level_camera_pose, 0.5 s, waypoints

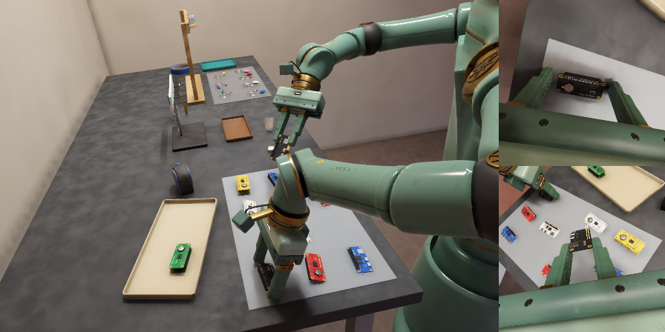R 46 399 741, -43 63 -65, -84 -1 54, 29. L -17 519 455, -32 95 -8, -25 0 97, 79. Camera 537, -5 53 85, 100 9 0
R511600435457563435416499554029 L496630364468595492475500597079

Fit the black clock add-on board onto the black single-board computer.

R511600435457563435416499554019 L496630364468594492474499597025
